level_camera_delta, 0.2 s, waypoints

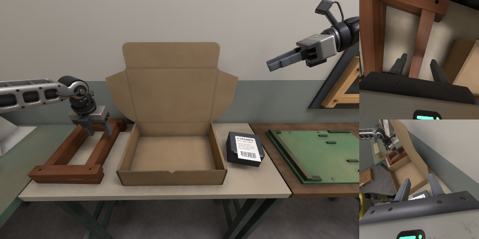R 283 130 448, -79 54 28, 38 7 92, 46. L -318 388 424, -1 99 14, 100 0 2, 61. Base. Head 0 37. Camera 1348, 0 61 80, 100 0 0

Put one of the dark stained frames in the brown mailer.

R489513515499497475500 L500500500500500500500 B500500500
